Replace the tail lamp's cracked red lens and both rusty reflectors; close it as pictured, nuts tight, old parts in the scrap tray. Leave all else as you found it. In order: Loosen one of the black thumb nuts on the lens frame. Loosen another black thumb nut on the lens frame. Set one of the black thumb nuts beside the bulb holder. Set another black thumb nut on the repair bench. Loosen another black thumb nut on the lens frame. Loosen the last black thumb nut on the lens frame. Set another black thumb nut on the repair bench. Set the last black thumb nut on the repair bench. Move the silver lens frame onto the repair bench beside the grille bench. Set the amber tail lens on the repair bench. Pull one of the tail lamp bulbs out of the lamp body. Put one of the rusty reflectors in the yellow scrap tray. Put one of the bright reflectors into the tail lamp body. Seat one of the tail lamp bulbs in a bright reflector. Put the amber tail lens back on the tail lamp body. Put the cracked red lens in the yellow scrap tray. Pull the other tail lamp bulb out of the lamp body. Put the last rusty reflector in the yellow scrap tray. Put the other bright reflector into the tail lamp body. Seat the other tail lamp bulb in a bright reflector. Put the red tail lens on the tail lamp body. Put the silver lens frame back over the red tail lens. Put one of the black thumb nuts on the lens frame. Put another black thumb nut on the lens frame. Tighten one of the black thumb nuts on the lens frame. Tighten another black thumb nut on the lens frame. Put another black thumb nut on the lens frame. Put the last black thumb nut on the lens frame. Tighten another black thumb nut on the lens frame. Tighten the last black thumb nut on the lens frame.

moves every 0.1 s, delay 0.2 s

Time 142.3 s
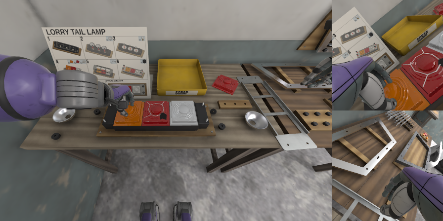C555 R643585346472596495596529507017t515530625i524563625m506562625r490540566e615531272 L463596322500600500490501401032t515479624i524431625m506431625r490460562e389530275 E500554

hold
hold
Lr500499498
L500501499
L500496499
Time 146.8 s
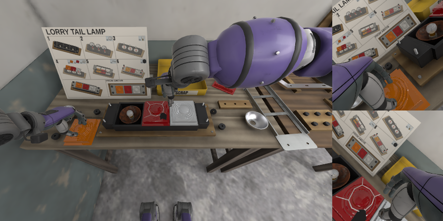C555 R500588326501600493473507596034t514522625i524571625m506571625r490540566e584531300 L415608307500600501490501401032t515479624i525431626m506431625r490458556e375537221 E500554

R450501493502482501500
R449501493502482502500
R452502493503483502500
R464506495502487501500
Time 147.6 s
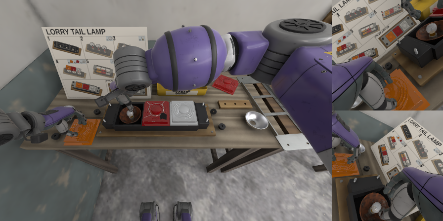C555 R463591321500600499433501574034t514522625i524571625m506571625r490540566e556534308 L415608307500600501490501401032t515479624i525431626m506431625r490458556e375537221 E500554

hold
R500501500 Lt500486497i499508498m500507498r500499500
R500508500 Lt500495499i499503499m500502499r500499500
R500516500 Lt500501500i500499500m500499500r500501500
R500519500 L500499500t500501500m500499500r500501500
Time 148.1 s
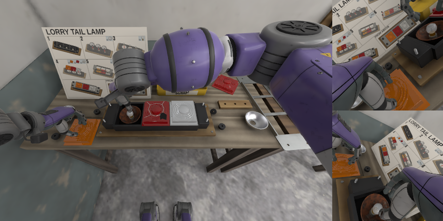C555 R463592321500600500433500574034t514522625i524571625m506571625r490540566e555535308 L415608307500600501490501401032t515479624i525431626m506431625r490457556e375537221 E500554

R500518500 Lt500502500i500498500m500498500
R500516500 L500499500t500502500i500498500m500498500
R500513500 L500498500t500505500i500493500m500494500r500500502
R500508500 L500497500t500506500i500490500m500492500r500501505
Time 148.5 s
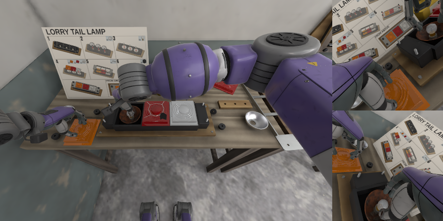C555 R463599321500600500433500574034t514522625i524571625m506571625r490540566e555539308 L415608307500600501490501401037t515482624i525429626m506429625r490458556e375537220 E500554

L500494500t500504500i499492500m500493500r500501505
L500485500r500501506
L500474500r500501505
L500463500r500501504
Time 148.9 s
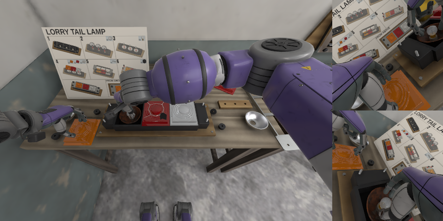C555 R463602321500600500433500574034t514522625i524571625m506571625r490540566e554542308 L415606307500600501490501401051t514487624i524420626m506421625r490459560e375537220 E500554

L498458501500499500500r500500503
L489462506500494500500e501503497
L478471513499489500500
L468483520499484500500
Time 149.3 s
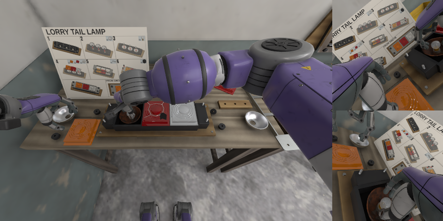C555 R463602321500600500433500574034t514522625i524571625m506571625r490540566e554542308 L414590307500600501491501400052t515487624i524419626m506420625r490460566e376536216 E500554

L464495522499483500500
L468499519500485500500
L478500513500489501500
L488500507500493501500
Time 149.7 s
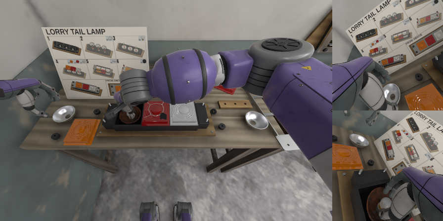C555 R463602321500600500433500574034t514522625i524571625m506571625r490540566e554542308 L400584315501600500514500401052t515487624i524419626m506420625r490460566e375536220 E500554

hold
hold
hold
Rt501507500i500494500m500494500
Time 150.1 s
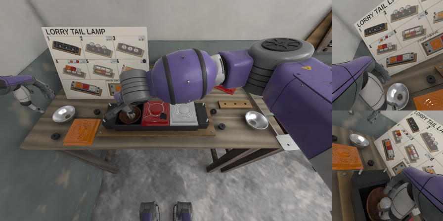C555 R463602321500600500433500574034t514522625i524571625m506571625r490540566e554542308 L395584318500600500523500403052t515487624i524419626m506420625r490460566e375535223 E500554

Rt501512500i500489500m500489500
Rt500507500i500493500m500494500
Rt501509498i499497499m500498499r500500499
Rt502520493i499494497m500495496r500500497
Rt504531486i498488495m499488494
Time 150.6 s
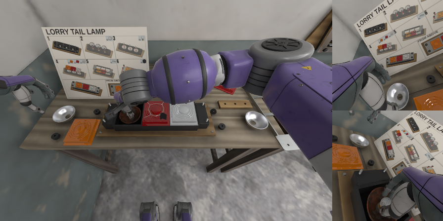C555 R463602321500600500433500574020t515528625i524563626m506563626r490540566e554542308 L395584318500600500523500403052t515487624i524419626m506420625r490460566e375535223 E500554

Rt504532485m499488494r500500497
Rt503532486i498487496m499485494r500500497
hold
Rr500500497
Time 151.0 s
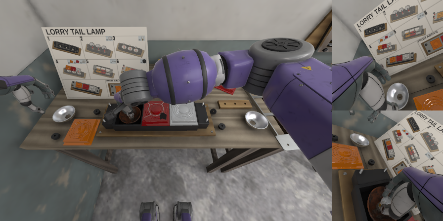C554 R463602321500600499433500574015t516532623i523560624m505563624r490540563e554542308 L395584318500600500523500403052t515487624i524419626m506420625r490460566e375535223 E500554

hold
Rr500501497
R500499502
R500496502
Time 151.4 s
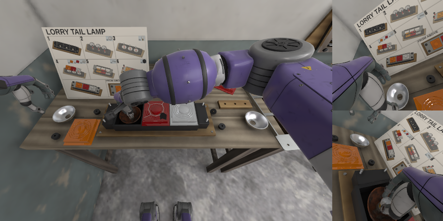C555 R463602321500600499433500574014t515531624i523559624m505562624r490540559e554542308 L395584318500600500523500403052t515487624i524419626m506420625r490460566e375535223 E500554

R499493502r500501498
R500491502
R500493501
R500493500
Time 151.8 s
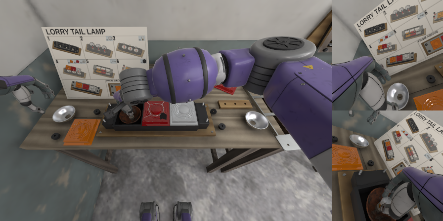C555 R463601321500600499433500574014t515532624i523560625m505563625r490542557e555541308 L395584318500600500523500403052t515487624i524419626m506420625r490460566e375535223 E500554

R500487499
R500476500
R500469500
R500470500e500478500
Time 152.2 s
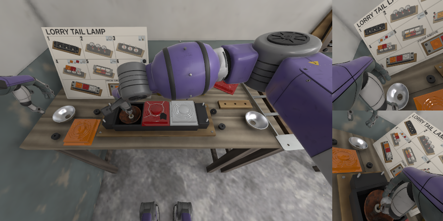C555 R463598321500600500433500574014t515532624i523560625m505563625r490542556e555538308 L395584318500600500523500403052t515487624i524419626m506420625r490460566e375535223 E500554

R500478500
R500490500
hold
hold
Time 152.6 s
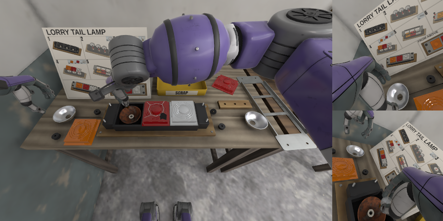C555 R463585321500600500433500574014t515532624i523560625m505563625r490542556e555531308 L395584318500600500523500403052t515487624i524419626m506420625r490460566e375535223 E500554

hold
R513500500500501500500 L513501500500506500500
R528500500500503500500t502531486i498487494r500501500 L528502501500512500500
R541500500500505500500 L541502502500516500500
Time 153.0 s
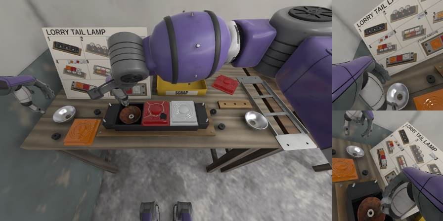C555 R464585321500600500433500574014t515532624i523560625m505563625r490542556e555530308 L396584318500600500522500402052t515487624i524419626m506420625r490460566e375535223 E500554

R548500499500506500500 L548503502500519500500
R551500499500507500500 L551504502500521500500
R550500499500507499500 L550504502500521500500
R551500500500507499500 L551504502500521499500
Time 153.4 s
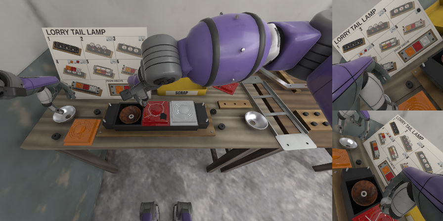C555 R482585321499600500439500579014t515532624i523560624m505563625r490543556e570530306 L414585319500600500496500400052t515487624i524419626m506420625r490460566e375534228 E500554

R551500500499506500500 L551503502500521499500
R550500499499506500500 L549503502500521500500e505494535
R551500499500507499500 L550503502500521500500e509491539
R550500499500506499500 L549503502500520499500e511490539
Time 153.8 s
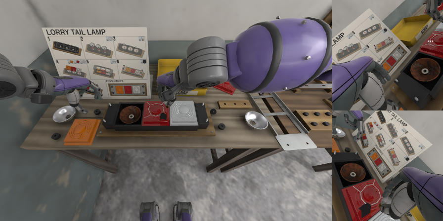C555 R504584321499600500447500585014t515532624i523560624m505563625r490543556e591530297 L437587320500600500465500406052t515487624i524419626m506420625r490460566e376532241 E500554

R551500499499506499500 L549504502500520499500
R551500499499507500500 L540503502500517500500
R549499500500507500500t502530487m501484492e531498457 L528501501500512500500
R550500499500506500500e527498454 L515501500500507499500
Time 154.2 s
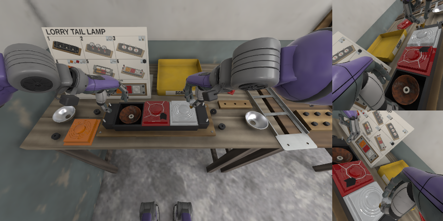C555 R526584320500600500456500590014t515532624i523560624m505563625r490543556e609530281 L457588321500600500438500421052t515487624i524419626m506420625r490460566e380528259 E500554

R549499499500506499500
R550500499500507499500
R551500500500507500500
R550500500499506500500
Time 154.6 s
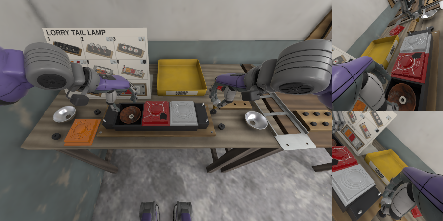C555 R548584320500600500465500594014t514532624i523560624m507564625r490543556e621531262 L463589321500600500432500427052t515487624i524419626m506420625r490460566e383527265 E500554

R548500499499506499500
R540500499500505499500
R528500500500504500500
R515500500
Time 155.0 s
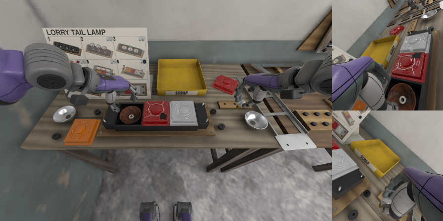C555 R569584320500600500474500597014t514532624i523560624m507564625r490543556e626532243 L463589321500600500432500427052t515487624i524419626m506420625r490460566e383527265 E500554

R505500500
Rt504530487
R500500500
hold
Lt500502501i499497501m500504498
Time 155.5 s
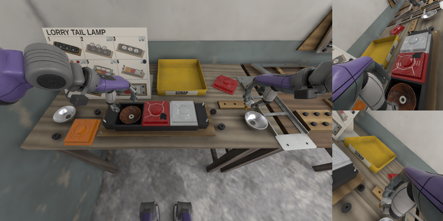C555 R575584320500600500476500597014t514532624i523560624m507564625r490543556e627532237 L463589321500600500432500427052t515487624i524419626m506420625r490460566e383527265 E500554

Lt500510501i497488501m499518489
Lt500519500i494480499m499531471
Rt505530487 Lt501521498i494480497m500530458
Lt501516498i495487497m501516465
Lm501506479
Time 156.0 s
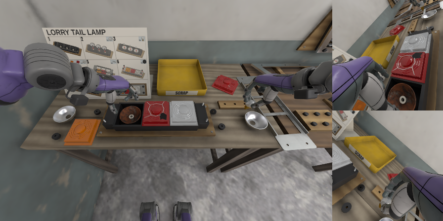C555 R575584320500600500476500597014t514532624i523560624m507564625r490543556e627532237 L463589321500600500432500427060t515501625i519403626m505446605r490460566e383527265 E500554

Lm500501491
Li499500500
hold
hold
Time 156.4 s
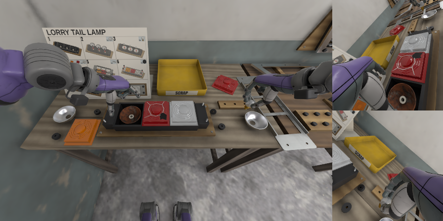C555 R575584320500600500476500597015t515532624i523560624m507564625r490543556e627532237 L463589321500600500432500427071t515512623i516394624m506456576r490460566e383527265 E500554

hold
hold
hold
Rt505530487m498483491
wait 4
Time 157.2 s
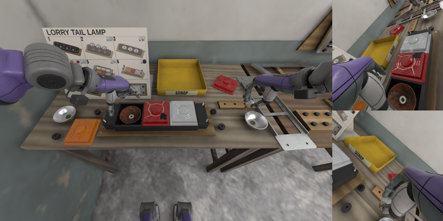C555 R575584320500600500476500597014t515532624i523560624m507563624r490543556e627532237 L463589321500600500432500427072t516512623i515394624m506456574r490460566e383527265 E500554

hold
hold
hold
hold
hold
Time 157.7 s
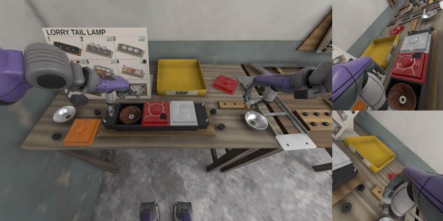C555 R575584320500600500476500597014t516532624i523560624m506563624r490543556e627532237 L463589321500600500432500427072t516512623i515394624m506456574r490460566e383527265 E500554

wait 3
L500510501t499496501i500504501
L500520501
L500524501i500503501
L500523501
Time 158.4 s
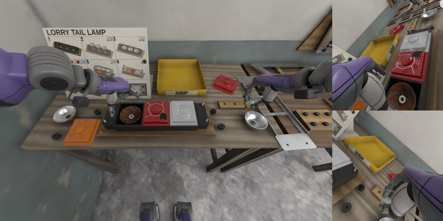C555 R575584320500600500476500597014t516532624i523560624m506563624r490543556e627532238 L463592322500600500432500427068t515511623i515397624m506456574r490460566e383528265 E500554

L500521501
L500519500
L500517500
L500515500
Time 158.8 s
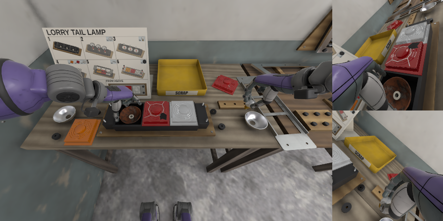C555 R575584320500600500476500597014t516532624i523560624m506563624r490543556e627532237 L463602322500600500432500427066t515509624i515398625m506456574r490460566e384532267 E500554

L500508500
L500503499
hold
hold
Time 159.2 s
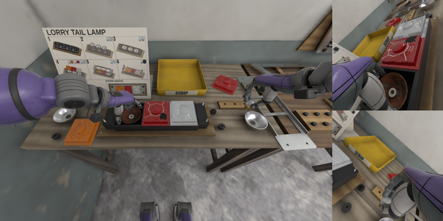C555 R575584320500600500476500597014t516532624i523560624m506563624r490543556e627532237 L463607322500600500432500427066t515508624i515398625m506456574r490460566e385535268 E500554

Rt502530487i499488496 Lt500496500i500505500
Lt500490500i500510500
Lt500495501i500504501
Lt500492501i500507501m500500499r500500499
Lt500488501i500513501m500500497r500500497
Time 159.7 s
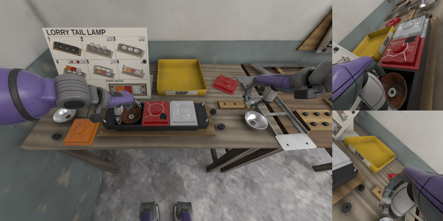C555 R575584320500600500476500597014t516532624i523560624m506563624r490543556e627532237 L463607322500600500432500427061t515506624i515402625m506456574r490460566e385535268 E500554

Lt501484501i501516501
Lt501484501m500500497r500500497
Lm500500497r500500497
Lm500500497
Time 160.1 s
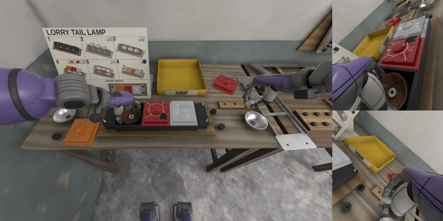C555 R575584320500600500476500597014t516532624i524560624m506563624r490543556e627532237 L463607322500600500432500427054t515501625i515407626m506456571r490460563e385535268 E500554

Li500514501m501500497r500500497
hold
Lm500500497r500499497
L500499500
L500496500m500500497r500499498
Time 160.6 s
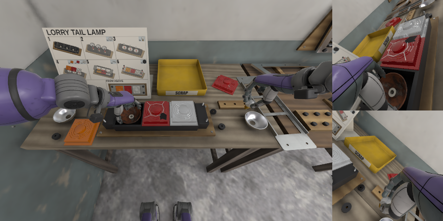C555 R575584320500600500476500597014t516532624i524560624m506563624r490543556e627532237 L463607322500600500432500427053t515500625i515407626m507456567r490459560e385535268 E500554

L500491500
L500481500m500499498r500499498
L500472500
L500467501e499485497
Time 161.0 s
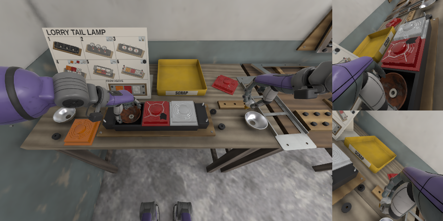C555 R575584320500600500476500597014t516532624i524560624m506563624r490543556e627532237 L463605322500600500432500427053t515500625i515407626m507456564r490458557e385534268 E500554

L500466500
L500469500
L500476500
L500488500
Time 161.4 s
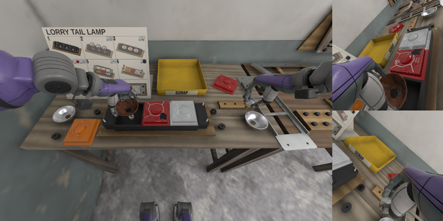C555 R575584320500600499476501597014t516532624i524560624m506563624r490543556e627532237 L463591322500600500432500427054t515500625i515407626m506455563r490457556e383528265 E500554

hold
hold
L500500500
L502500502t499485501r500499500
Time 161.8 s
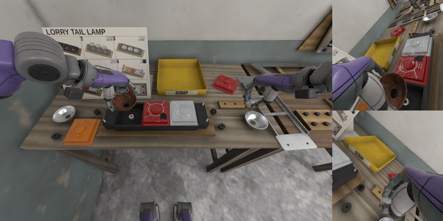C555 R575584320500600500476500597014t516532624i524560624m506563624r490543556e627532237 L463584322500600500432500427054t515500625i515407626m506455563r490457556e383526265 E500554

L510500511500501500500
L519500521500503500500
L528500531500504500500
L533500537500505500500e532493541
L535500539500506500500e536493540
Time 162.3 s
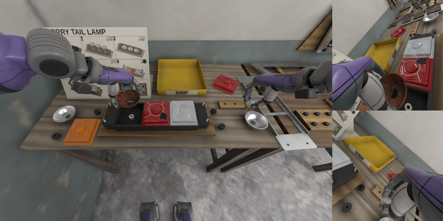C554 R575584320500600500476500597014t516532624i524560624m506563624r490543556e627532237 L466584325500600500431500428054t514500625i515407626m506455563r490457556e387525271 E500554

L535499539501505500500
L535500539501505500500
L535500540501506499500
L535500540501506499500
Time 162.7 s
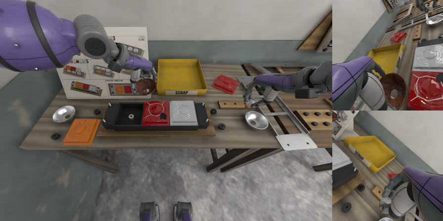C555 R575584320500600500476500597014t516532624i524560624m506563624r490543556e627532237 L482584343500600499425499434054t514500625i515407626m506455563r490457556e401523288 E500554

L534501538501505500500t502485501
L533506536501504500500e546510521
L529512532501504500500e543513516
Ri497487495 L518523521501503500500e530518510
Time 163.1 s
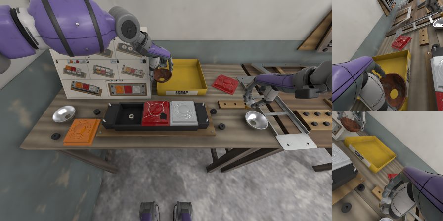C555 R575584320500600500476500597014t516532624i524560624m506563624r490543556e627532237 L497584360500600499419499441054t514500625i515407626m506455563r490457556e420527300 E500554

R500500500 L507532510e515520504
L501535503e506520501
L499535501e504519500
L499533500e503517499
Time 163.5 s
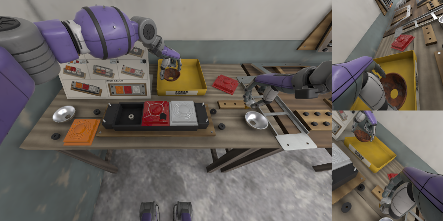C555 R575584320500600500476500597014t516532624i523560624m506563624r490543556e627532237 L505594370500600499417499444054t515500625i515407626m506455563r490457556e434534305 E500554

L500527500
L500518500
L499509500
L500505500
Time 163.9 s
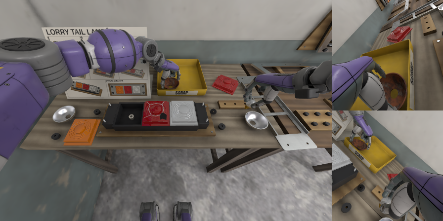C555 R575584320500600500476500597014t516532624i523560624m506563624r490543556e627532237 L505606370500600500417500444054t515500625i515407626m506455563r490457556e436542305 E500554

L500503500
Lt500485501
hold
hold
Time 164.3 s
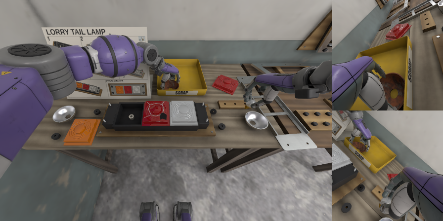C555 R575584320500600500476500597014t516532624i523560624m506563624r490543556e627532237 L505610370500600500417500444054t515500625i515407626m506455563r490457556e437543305 E500554

Lt500492501i501507501
Lt501500500i500501500
Lt500501500i500499500
L500500500t500502500i500499500
Rt501529488 Lt500502500i500498500
Lt500502500i500498500
Lt500507499i500492499m500501504r500502504
Lt500508499i500492499m500501507r500503506
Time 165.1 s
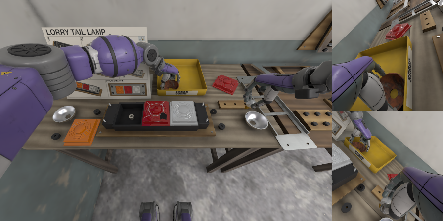C555 R575584320500600500476500597015t516532624i523560624m506563624r490543556e627532237 L505610370500600500417500444058t515503624i515404625m506455563r490457556e436543305 E500554

Lm500502508r500503507
Rt504530487i498488495 Lm500500506r500501506
Lm500500504r500500504
Lr500500503
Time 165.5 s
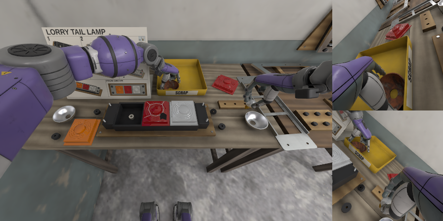C555 R575584320500600500476500597014t514532624i523559624m506563624r490543556e627532237 L505610370500600500417500444069t515511623i515396624m506457570r490460561e436543305 E500554

Li500498499
Lm500500501
hold
hold
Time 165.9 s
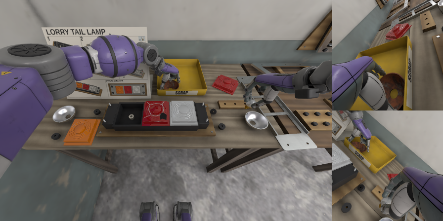C555 R575584320500600500476500597014t514532624i523559624m506563624r490543556e627532237 L505610370500600500417500444069t515512623i515398625m506457574r490460566e436543305 E500554

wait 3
L500499500
hold
L500499500
L500498500
L500496500
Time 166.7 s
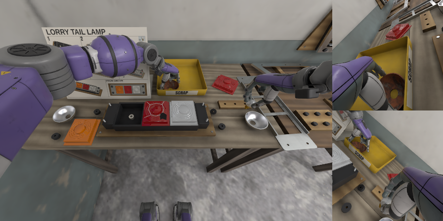C555 R575584320500600500476500597014t514532624i523559624m506563624r490543556e627532237 L505610370500600500417500444068t515512623i515399625m506457574r490460566e436543305 E500554

L500488500
L500475500
L499462499
L497454495500499500500e488471499
